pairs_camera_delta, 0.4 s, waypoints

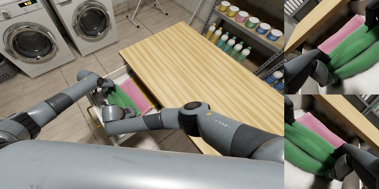R -92 133 801, -15 55 82, 81 -41 42, 26, tips 17 25 124, 25 67 124, 6 68 125, -14 67 121. L -216 -12 881, -14 55 82, -81 42 -42, 25, tips 17 -26 123, 25 -67 125, 6 -67 125, -14 -67 121. Base. Head 5 62. Camera 1482, 0 -47 -88

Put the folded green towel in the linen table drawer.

R: position x=-4 y=+2 z=-3 rotation rx=-1.5 ry=-1.2 rz=+0.7 grip=+11 thumb thumb_x=+0 thumb_y=-5 thumb_z=+0 index index_x=+0 index_y=+7 index_z=+0 middle middle_x=+0 middle_y=+7 middle_z=+0 ring ring_x=+0 ring_y=+8 ring_z=+0 | L: position x=-3 y=+2 z=-3 rotation rx=-0.9 ry=-1.2 rz=+0.7 grip=+12 thumb thumb_x=+0 thumb_y=+6 thumb_z=+0 index index_x=+0 index_y=-6 index_z=+0 middle middle_x=+0 middle_y=-6 middle_z=+0 ring ring_x=-1 ring_y=-7 ring_z=+0 | base forward=+0 left=+0 turn_left=+0.0 | head pan=-0.1 tilt=-0.1
